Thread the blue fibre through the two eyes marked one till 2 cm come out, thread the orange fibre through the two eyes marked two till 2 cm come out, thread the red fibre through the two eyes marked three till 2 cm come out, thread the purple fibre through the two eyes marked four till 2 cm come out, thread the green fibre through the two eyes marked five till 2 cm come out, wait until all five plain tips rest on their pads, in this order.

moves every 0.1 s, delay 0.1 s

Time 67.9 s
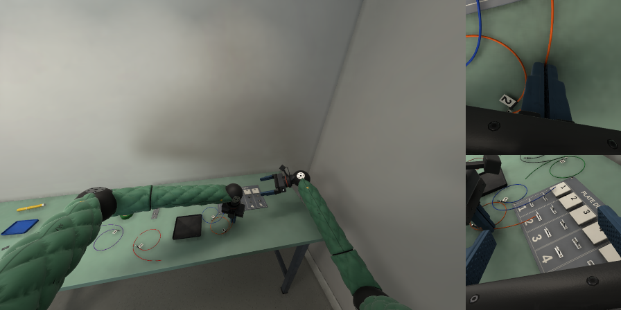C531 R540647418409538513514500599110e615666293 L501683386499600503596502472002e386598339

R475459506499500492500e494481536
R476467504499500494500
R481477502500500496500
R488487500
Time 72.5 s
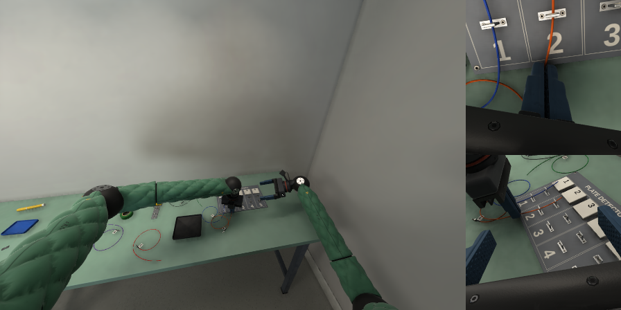C531 R540655416407534513514500599110e612669288 L500683403499600509598503482002e391598341

L502497514500490499500
L501497511499492499500
L500498507499494499500
L499498503499496499500
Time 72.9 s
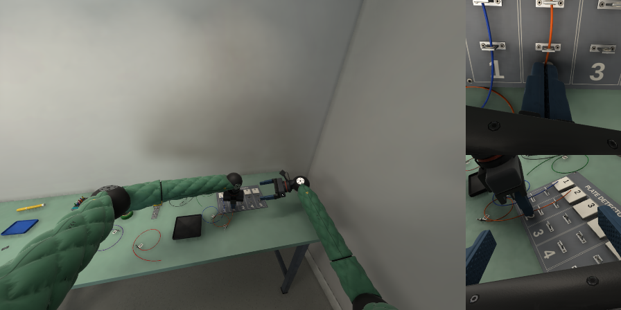C531 R540655415407534513514500599110e612669287 L501683410498600508600502498002e396599342

hold
hold
L500499499
hold
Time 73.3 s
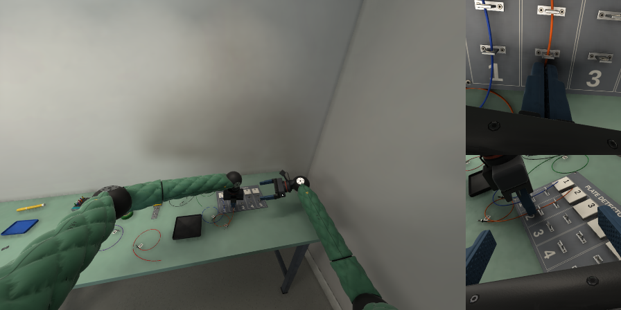C531 R540655415407534513514500599110e612669287 L501683411499600506600501501002e396599343

hold
L499498499500500500510
hold
hold
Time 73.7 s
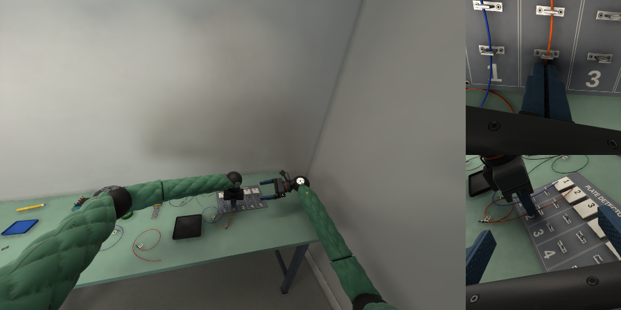C531 R540655415407534513514500599110e612669287 L501683411499600506600501501002e396599343

hold
hold
hold
hold
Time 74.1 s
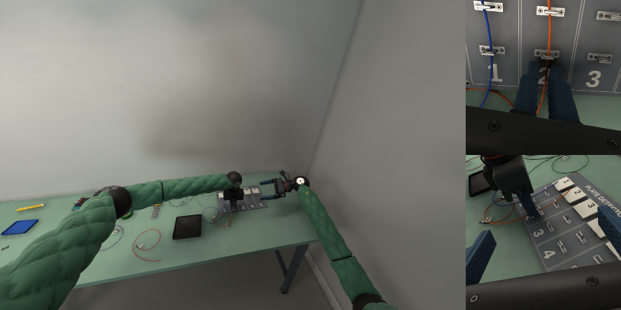C531 R540655415407534513514500599110e612669287 L501683411499600506600501501012e396599343

hold
hold
hold
hold
